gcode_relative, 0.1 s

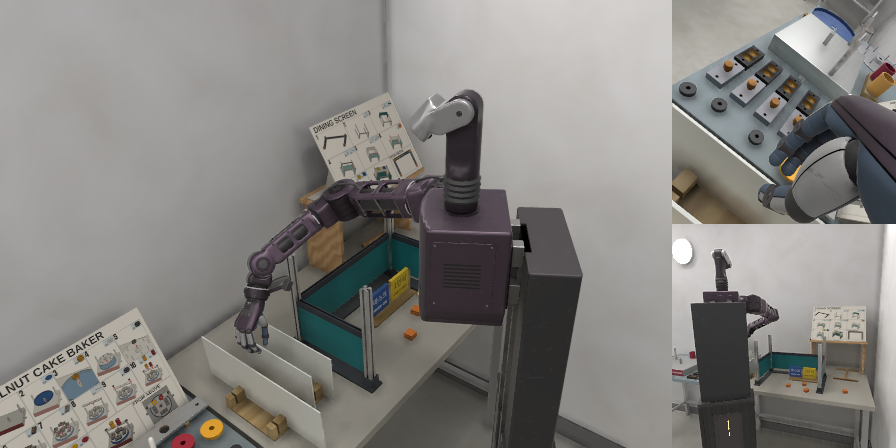R 515 -68 216, -19 3 -98, 40 91 -5, 16, tips 13 25 104, 17 54 106, 4 54 106, -11 54 102, -23 56 92. Base. Camera 73 937 1157, 19 -85 -50, -98 -18 -7

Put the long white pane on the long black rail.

G91 G1 X3.3 Y3.9 Z-5.4 A0.2 B-0.1 C-1.3 S16.3
